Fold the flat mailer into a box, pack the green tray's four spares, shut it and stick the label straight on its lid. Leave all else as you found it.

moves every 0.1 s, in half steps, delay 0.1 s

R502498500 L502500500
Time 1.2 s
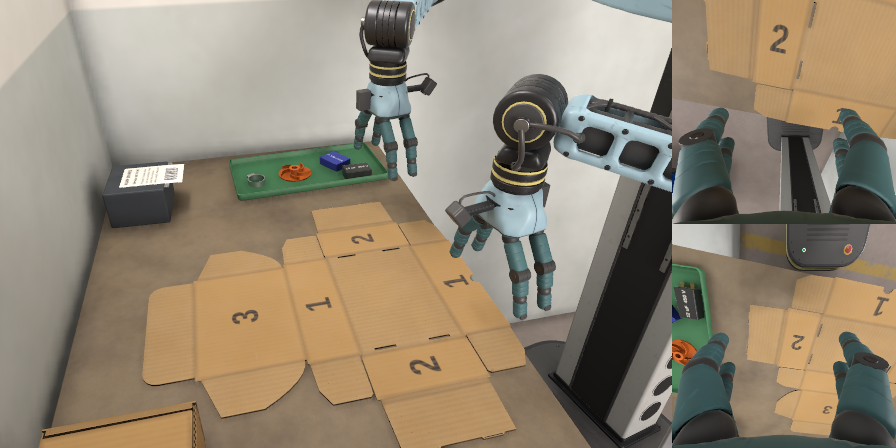C534 R523601459500600500541500409112t519434631i519566631m481566631r481434631e552538529 L555607384500600500459500591112t519566631i519434631m481434631r481566631e624557351

R502500492498498502500
R506500470492494508500e512526488
R511498436482490520500e532556474
R511492410472492530500e560584463
R507484410470498536500e581594459
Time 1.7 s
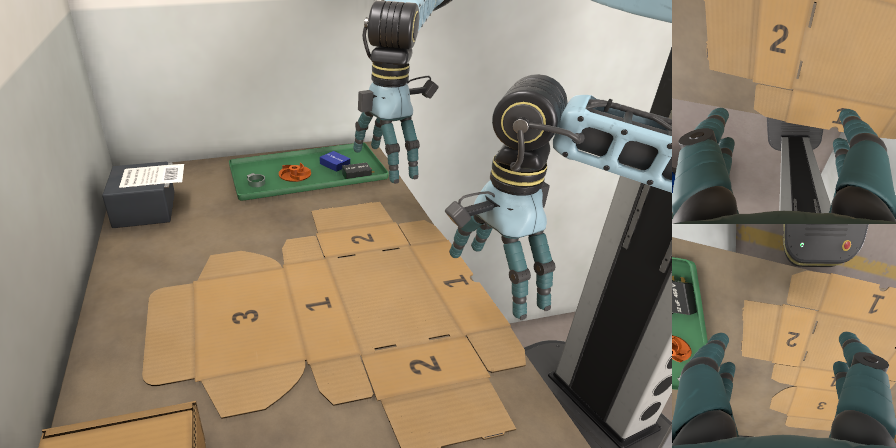C534 R523601455496600496544498410112t519434631i519566631m481566631r481434631e554542528 L555607384500600500459500591112t519566631i519434631m481434631r481566631e624557351

R501482432472506534500e586584461
R496484462482508526500e570560473
R496490484490506516500e544532485 L502498500
hold
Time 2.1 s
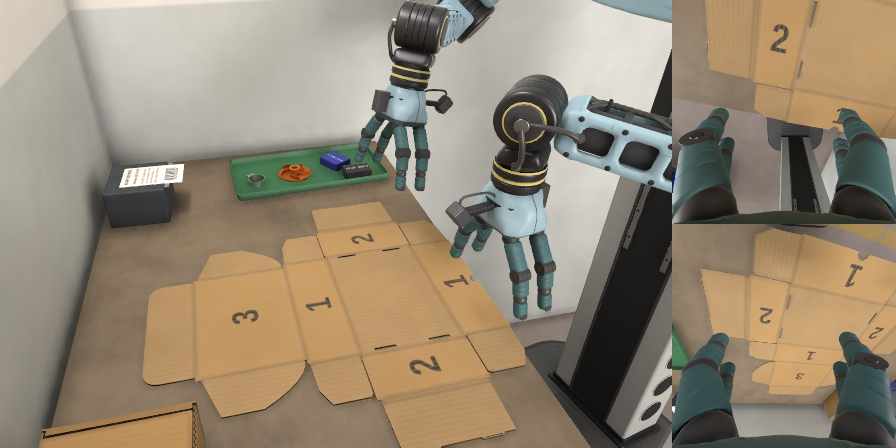C534 R523599442479596481545492411112t519434631i519566631m481566631r481434631e566555522 L555607384500600500459500591112t519566631i519434631m481434631r481566631e624557351

R500498500498502504500
R502500500
hold
hold
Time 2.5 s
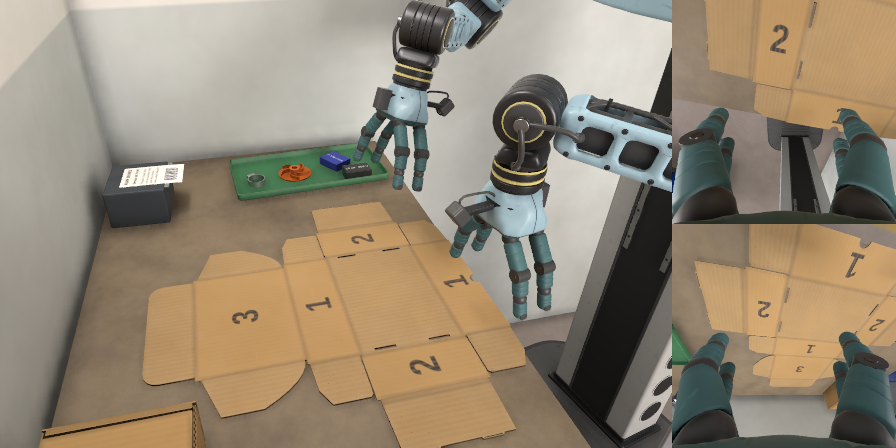C534 R523598442476595479543492410112t519434631i519566631m481566631r481434631e569557521 L555607384500600500459500591112t519566631i519434631m481434631r481566631e624556351

hold
L502498502500506502500
L502498504500516502500e504504504
L502498506502530504500e506508506
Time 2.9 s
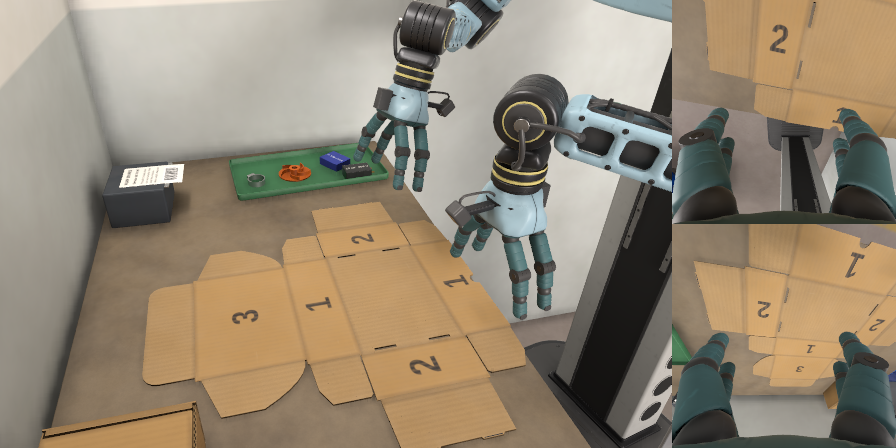C534 R523598442476595479543492410112t519434631i519566631m481566631r481434631e569557521 L555607384500600500460500592112t519566631i519434631m481434631r481566631e624556351

L502496508502542506500e510510510
L502494510502556508500e514512510
L504494512502568510500e518514514
L504494512500580510500e520516516
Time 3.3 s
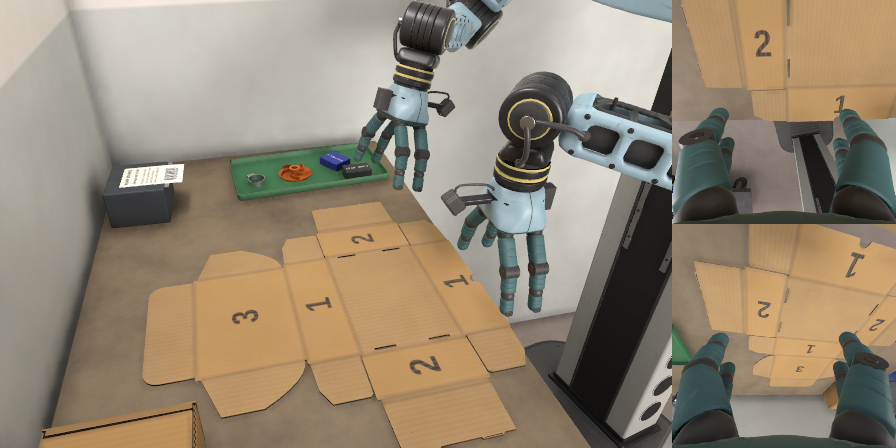C534 R523598442476595479543492410112t519434631i519566631m481566631r481434631e569557521 L555606386497600501484498599112t519566631i519434631m481434631r481566631e625558352

L504492512498590512500e524516518
L504490510496598516500e526518520
L506490510494606518500e532518522
L506488506490612518500e534520524
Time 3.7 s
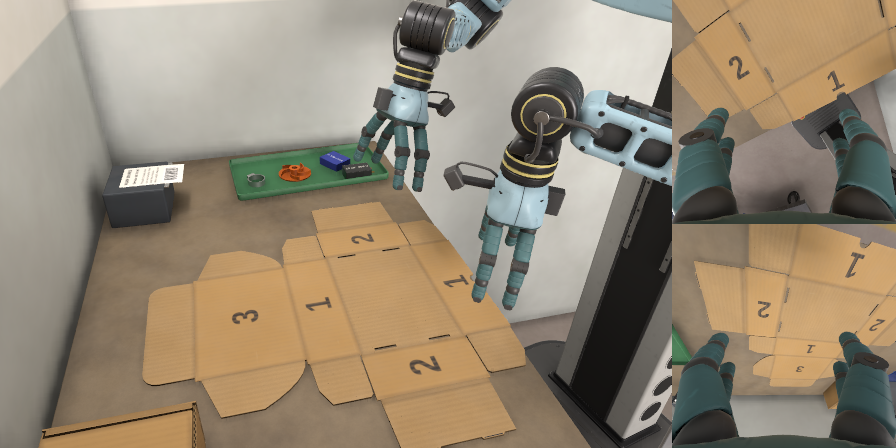C534 R523598442476595479543492410112t519434631i519566631m481566631r481434631e569557521 L555605388491600504535500594112t519566631i519434631m481434631r481566631e629560355

L508488502486618518500e536518526
L508486498482620520500e536518528
L510486494480622520500e540518528
L512486490476620520500e540516528
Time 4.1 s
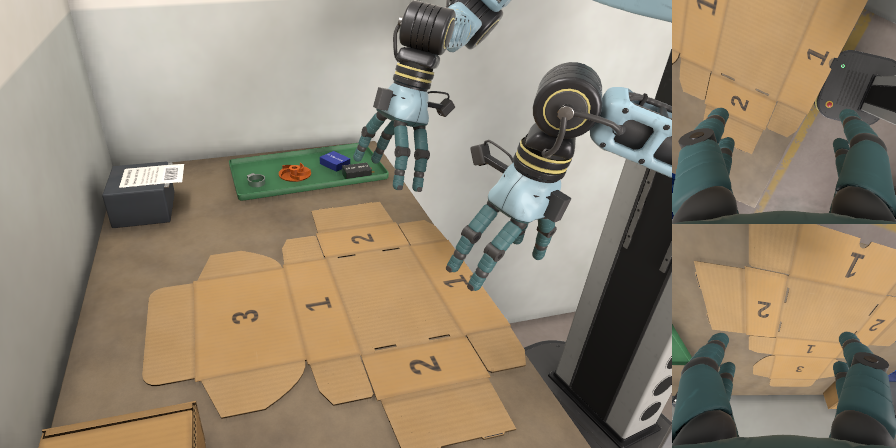C534 R523598442476595479543492410112t519434631i519566631m481566631r481434631e569557521 L556603388483598505584512552112t519566631i519434631m481434631r481566631e635564359

L512486486472618518500e540514528
L514488482468614516500e538512528
L516488480466610514500e538510528
L516490478466604512500e538510526
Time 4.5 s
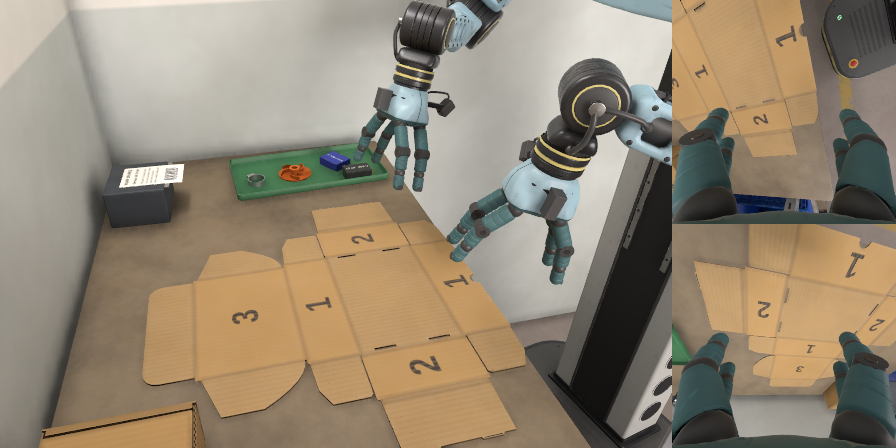C534 R523598442476595479543492410112t519434631i519566631m481566631r481434631e569557521 L557601386476597504596524487112t519566631i519434631m481434631r481566631e642566364

L518490476466598512500e536508526
L518490476468588508500e534506524
L518492474468580506500e530504522
L516492476470570504500e526502518
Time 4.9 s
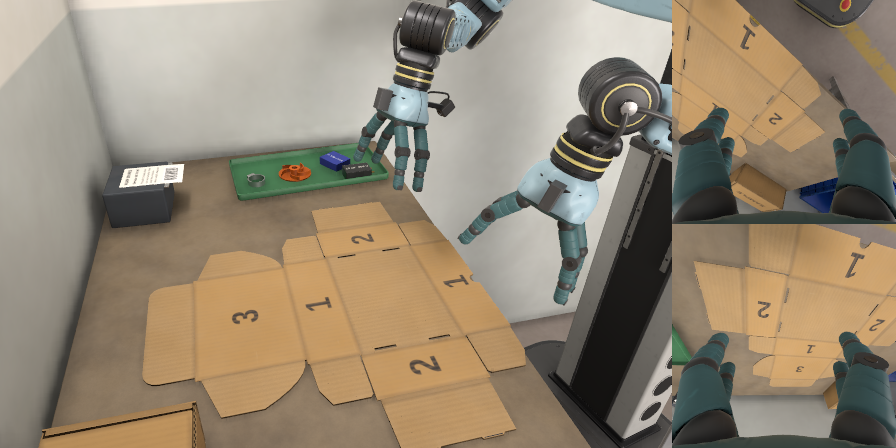C534 R523598442476595479543492410112t519434631i519566631m481566631r481434631e569557521 L560599382471596500573522435112t519566631i519434631m481434631r481566631e648567368

L516494480474560504500e522502516
L514494482478548502500e518502514
L512496488482536502500e514502510
L508496490488524500500e508502508
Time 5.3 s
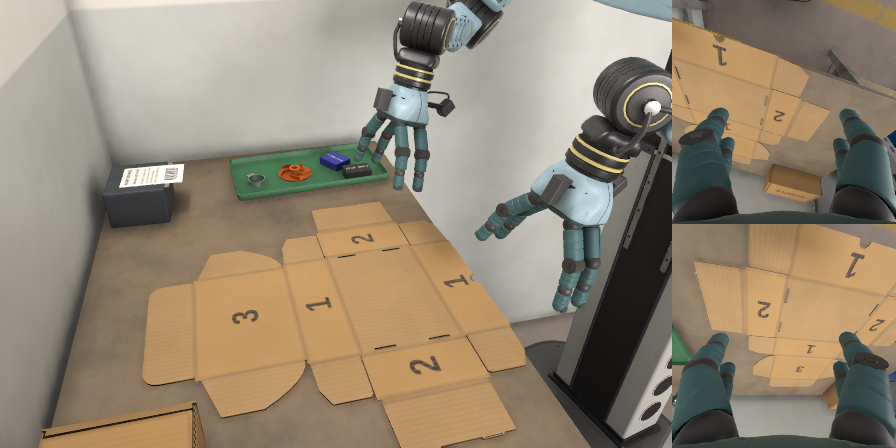C534 R523598442476595479543492410112t519434631i519566631m481566631r481434631e569557521 L562598378469595497546512412112t519566631i519434631m481434631r481566631e652568371

L506498494492514500500
hold
L502500500
hold
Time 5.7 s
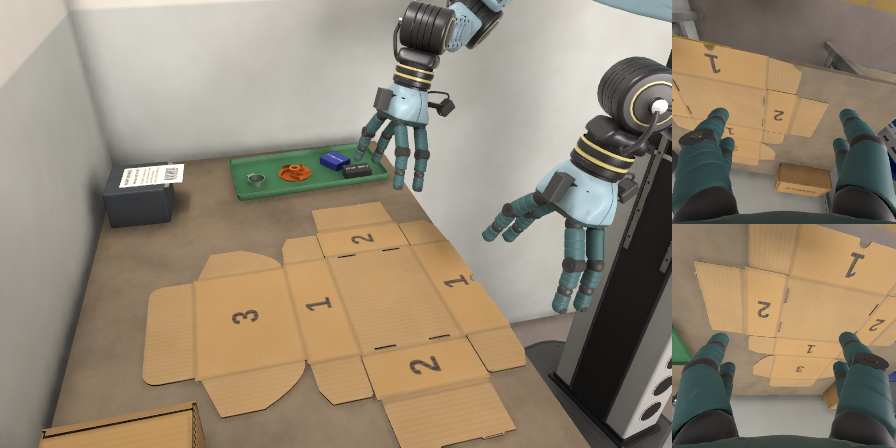C534 R523598442476595479543492410112t519434631i519566631m481566631r481434631e569557521 L563598377469595495539508408112t519566631i519434631m481434631r481566631e653568371

hold
hold
hold
L504498500
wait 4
B502503494
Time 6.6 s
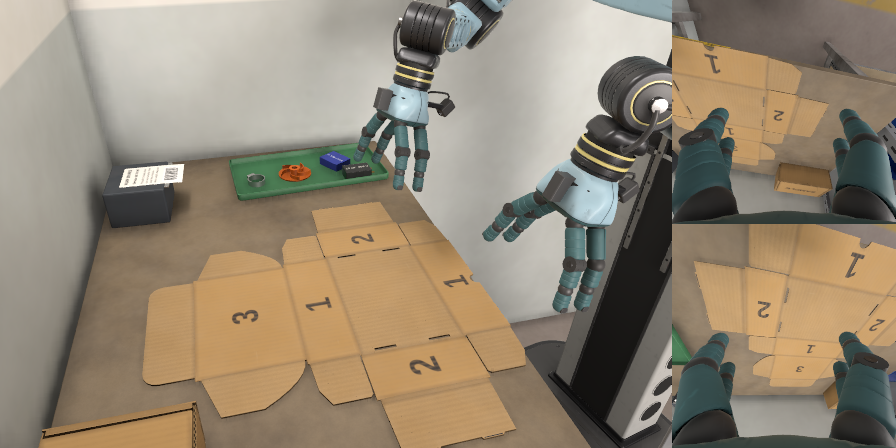C534 R523598442476595479543492410112t519434631i519566631m481566631r481434631e569557521 L563598377469595495539508408112t519566631i519434631m481434631r481566631e653568371

B509510479
B516519461
B522525449
L498504492502500500500 B523526447
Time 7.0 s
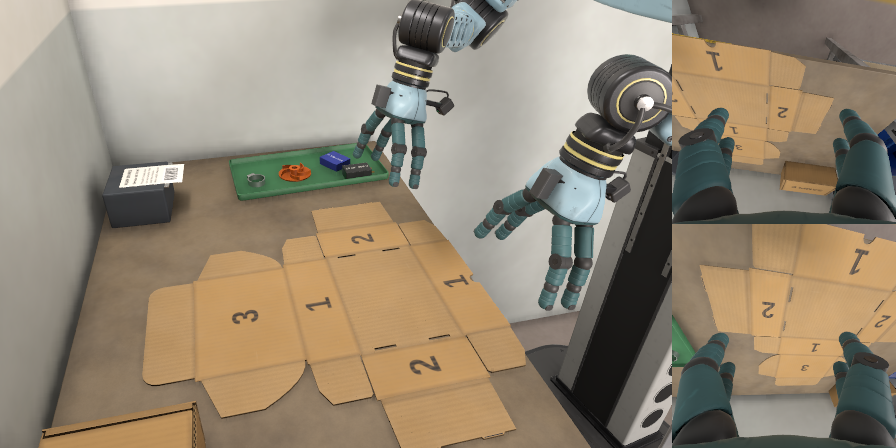C534 R522598444474595480538491408112t519434631i519566631m481566631r481434631e572557520 L558598378468595496533508406112t519566631i519434631m481434631r481566631e647568366

B519522455
L502498504 B511514472
hold
hold
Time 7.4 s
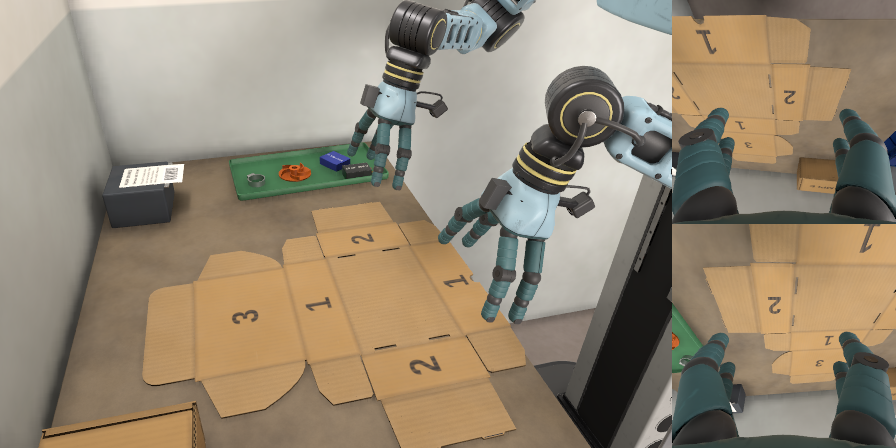C534 R518598445472595485526492404112t519434631i519566631m481566631r481434631e578557516 L545599375468595502521509403112t519566631i519434631m481434631r481566631e633568354

hold
hold
hold
hold
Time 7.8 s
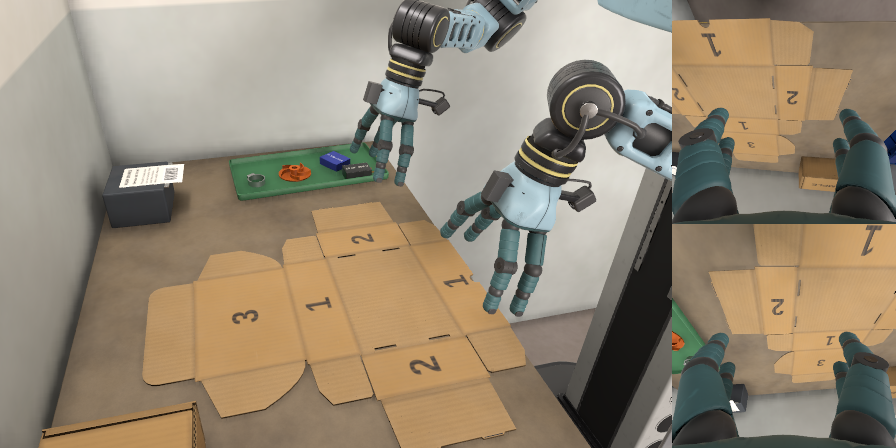C534 R519598447472595484526491404112t519434631i519566631m481566631r481434631e578557517 L546598377468595501521508403112t519566631i519434631m481434631r481566631e634568354

hold
hold
hold
hold
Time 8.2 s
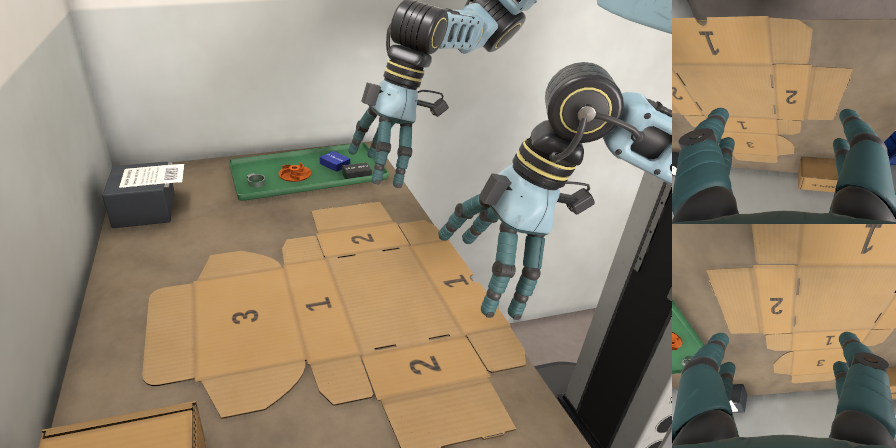C534 R518598447472595484526492404112t519434631i519566631m481566631r481434631e578557516 L546598376468595501521508403112t519566631i519434631m481434631r481566631e634568354

hold
R490506498t500501500 L488508496t500499500i500501500m500501500r500499500
R480514496500500498500t500505502i500492503m500492503r500508503 L474516492t500495502i500508503m500508503r500492503
R466526494t500504500i500496500m500496500r500504500 L456526487502500498500t500496500i500504500m500504500r500496500
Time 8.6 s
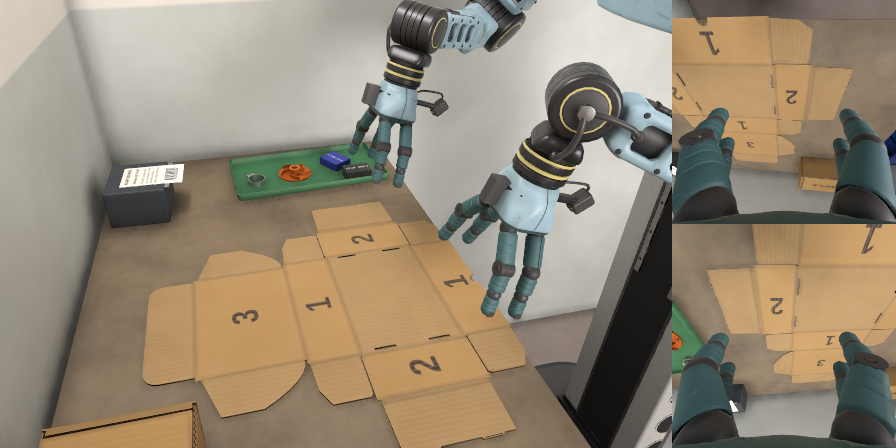C534 R518598447472595484526492404112t519434631i519566631m481566631r481434631e578557516 L545598376468595501521508403112t519566631i519434631m481434631r481566631e633568354

R456532491t500508502i500488503m500488503r500512503 L442532485t500492502i500512503m500512503r500488503
R450536491498500498500t500501499i500499499m500499499r500501499 L436536483502500496500t500498499i500501499m500501499r500499499
R448536491498498496500t500502500i500497500m500497500r500503500 L434538481502500498500t500497501i500505501m500505501r500495501
R448538491t500512502i500482502m500482502r500518502 L434538481502500498500t500487502i500520502m500520502r500480502
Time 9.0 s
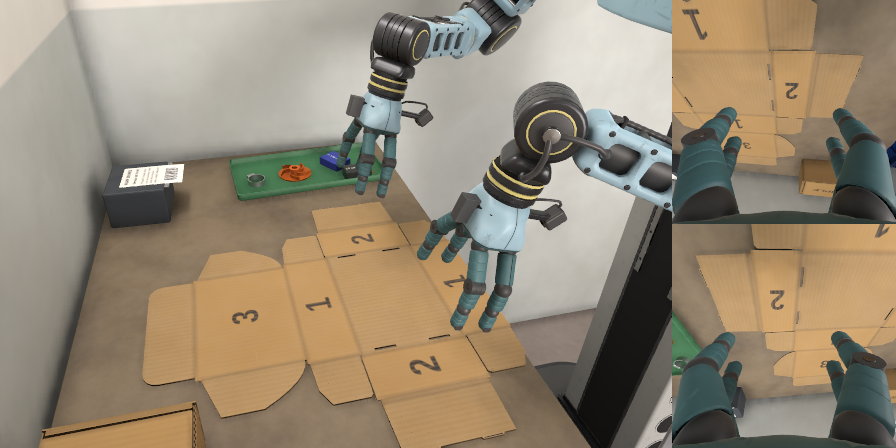C534 R511603445474595484526491404100t519441633i519557633m481557633r481443633e575558512 L537603374470595502521509403100t519559632i519443633m481443633r481557633e626568354

R448538491t500503499i500499498m500499498r500501498 L432538481502502498500t500498499i500501498m500501498r500499498
R448538491500500498500i500501498m500501498r500499498 L432538481504502498500
R448538491500500498500t500498498i500505497m500505497r500495497 L432538481t500503498i500494497m500494497r500506497
R448538491500500496500t500502499i500500499m500500499r500500499 L432538481502500498500t500498499i500500499m500500499r500500499
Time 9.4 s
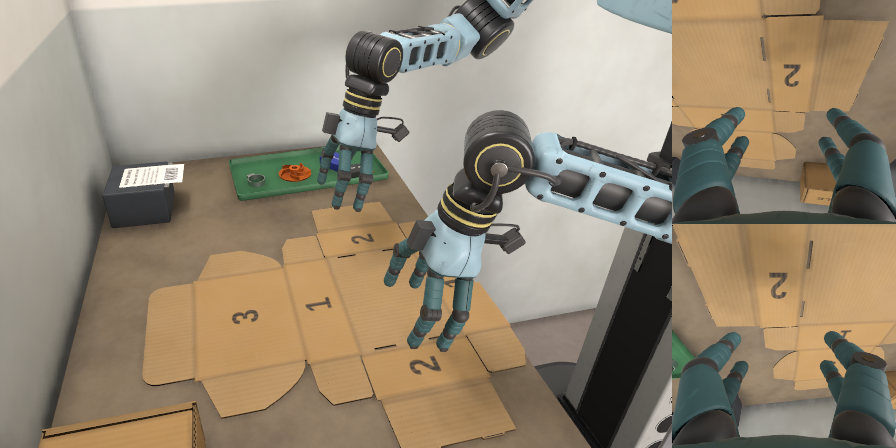C534 R502610444476596483527490404091t519445632i519553633m481553633r481447633e570558507 L526610371472596504521510403090t519555632i519448633m481448633r481552633e616567354

R448538489t500506501i500491501m500491501r500509501 L432538481502500498500i500503500m500503500r500496500
R448536491498500498500t500504500i500496500m500497500r500503500 L434538483t500496500i500504500m500504500r500496500
R450534491498500498500t500507501i500489501m500489501r500511501 L436536483502500500500t500497501i500506501m500506501r500494501
R458530491t500517500i500475499m500475499r500525499 L446530485502500500500t500485500i500522500m500522500r500478500
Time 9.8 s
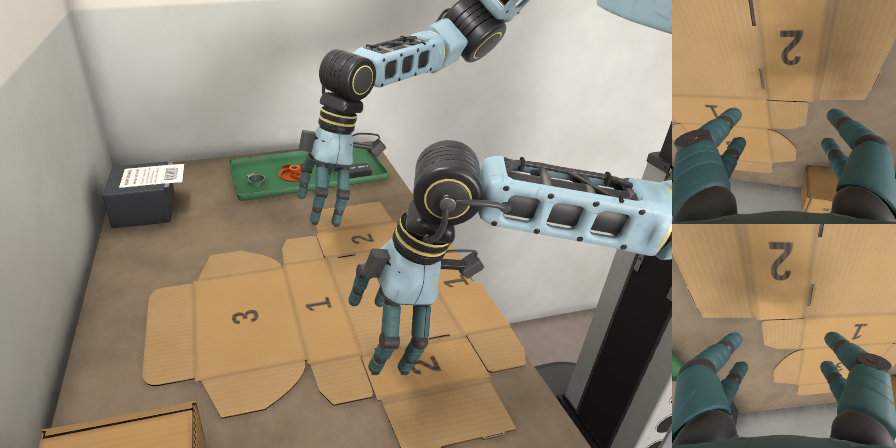C534 R493617442478596483526489404084t519449632i519550632m481550632r481450632e565557500 L514617368473596505521511403088t519553631i519448631m481448631r481552631e605564355

R466524494500500498500t500503500i500495500m500495500r500505500 L456524487t500496500i500506500m500506500r500494500
R480514498t500513499i500482498m500481498r500519498 L474514492t500485499i500522498m500522498r500477498
R492506498t500492499i500513499m500513499r500487499 L488506496500500500500t500505499i500491499m500491499r500510499
hold
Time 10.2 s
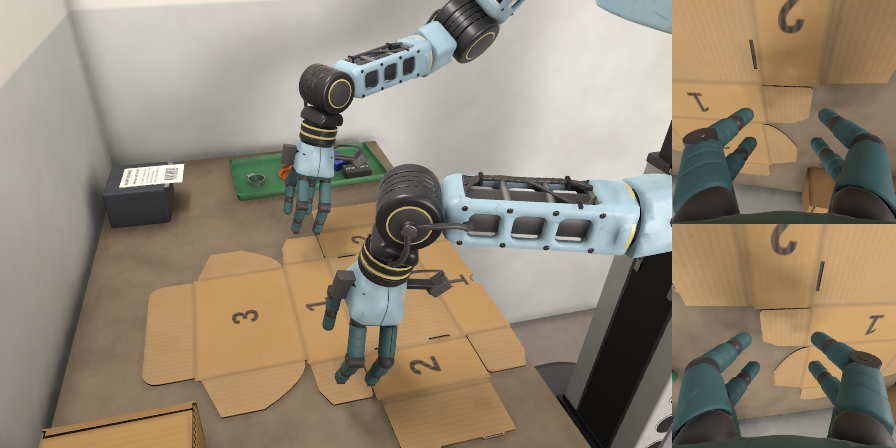C534 R487621441480596483526488404061t519459632i519536632m481536632r481464632e560556494 L506621366474596506521512403065t519543632i519461632m481461632r481538632e597561356

Ri500515499
Lt500504500r500507499
hold
Rt500499500
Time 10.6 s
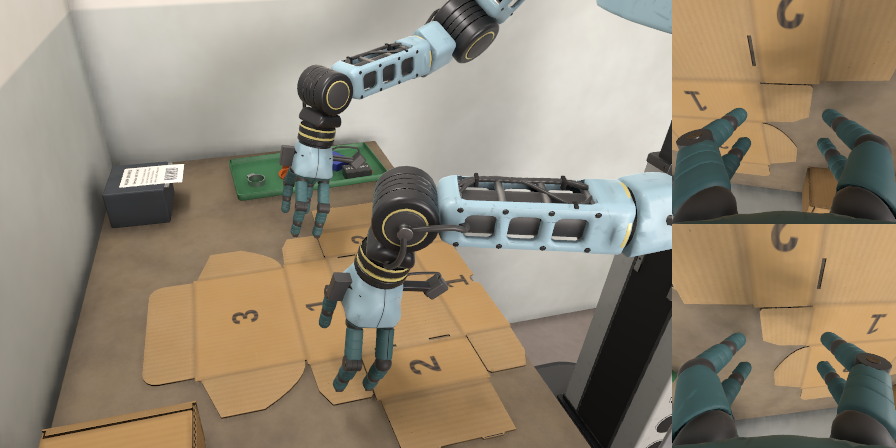C534 R487622441480596483526488404079t519452631i519547631m481547631r481453631e560556494 L506622365474596506521512403079t519548631i519453631m481453631r481548631e596560356

hold
R504496500
hold
hold
hold
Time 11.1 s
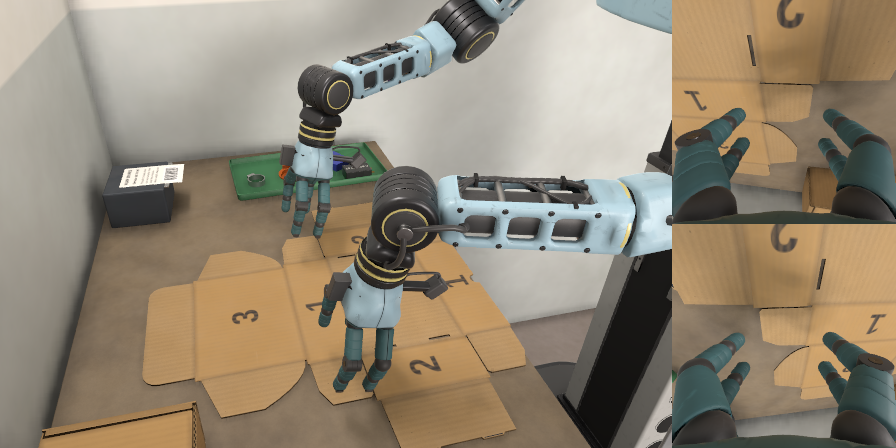C534 R487621441480596483526488404081t519451631i519548631m481548631r481452631e560556494 L505622365474596506521512403080t519549631i519452631m481452631r481548631e596560356

R502506500 L502506500
R504514498 L504514498
R506528496 L504528496
R508538494 L504538494
R508542494 L504542494
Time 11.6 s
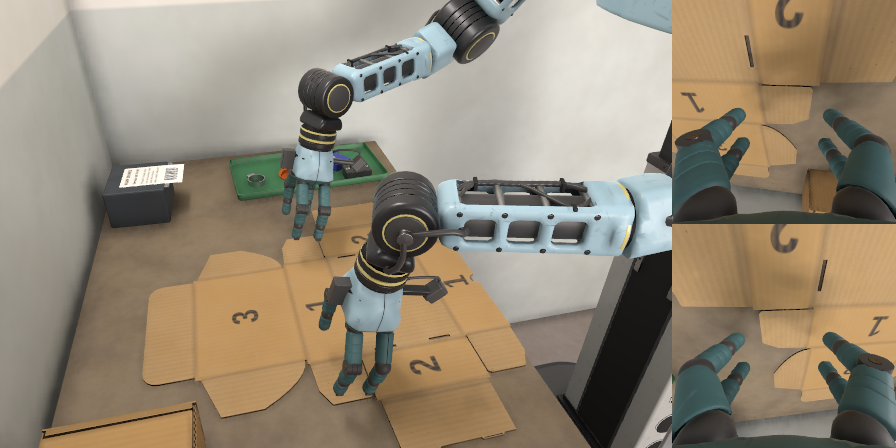C534 R487624441480596483526488404081t519451631i519548631m481548631r481452631e560556493 L506624365474596506521512403080t519549631i519452631m481452631r481548631e596560356

R506540496 L502540496
R504530498 L504530500
R506520498 L504520504
R516510492 L512512514
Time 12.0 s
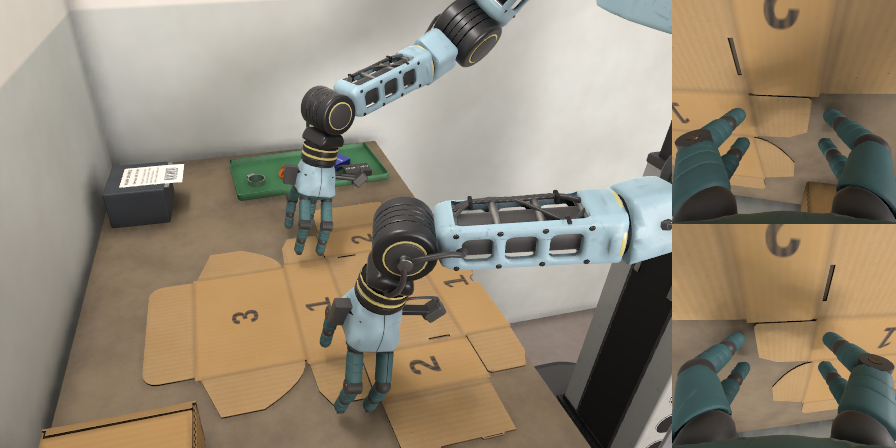C534 R488630440480596483526488404081t519451631i519548631m481548631r481452631e561557490 L506630364474596506521512403080t519549631i519452631m481452631r481548631e595560357

R526504488 L518504522
R530502488 L524504520
R532502490 L526504512
R540502494 L538502502e536518500
